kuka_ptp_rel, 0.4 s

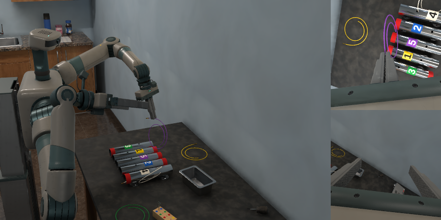R joints 15 71 61 141 -82 91 9, 393 -429 575, 92 25 -29, 35 -86 37, 128. L joints 109 39 -107 117 90 -69 21, 584 136 259, 22 -13 -97, -83 -55 -12, 1. Torso joints 744. Base. Camera 206 -1611 1085, 23 89 -40, 97 -24 2

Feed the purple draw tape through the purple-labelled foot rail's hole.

R: PTP_REL {A1 0.02, A2 -0.04, A3 0.07, A4 -0.01, A5 0.04, A6 0.06, A7 -0.03}
L: PTP_REL {A1 -4.95, A2 0.33, A3 4.18, A4 -4.38, A5 11.00, A6 1.50, A7 -18.63}
L: GRIP(0.2)
